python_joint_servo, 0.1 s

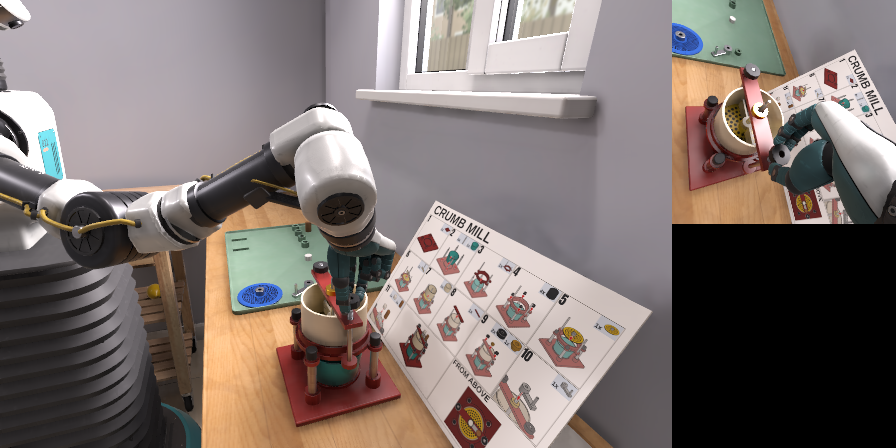R joints 69 39 50 55 -106 -63, 568 -492 208, 0 0 -100, 64 77 0, 21, tips 15 28 124, 24 64 126, 7 65 125, -10 42 56, -22 42 51. Torso joints 308. Base. Camera 405 -899 490, 30 88 -36, 95 -32 1
arm.servo_j([1.206, 0.677, 0.873, 0.956, -1.853, -1.097])
arm.gripper.move(0.021)
arm.move_thumb(0.015, 0.028, 0.124)
arm.move_index(0.024, 0.064, 0.126)
arm.move_middle(0.007, 0.065, 0.125)
arm.move_ring(-0.010, 0.042, 0.056)
arm.move_little(-0.022, 0.042, 0.051)
torso.move(0.308)
base.move(0.000, 0.000, 0.000)

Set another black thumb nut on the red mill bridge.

arm.servo_j([1.196, 0.679, 0.874, 0.961, -1.845, -1.101])
arm.gripper.move(0.006)
arm.move_thumb(0.017, 0.042, 0.120)
arm.move_index(0.023, 0.057, 0.124)
arm.move_middle(0.006, 0.057, 0.122)
arm.move_ring(-0.011, 0.042, 0.057)
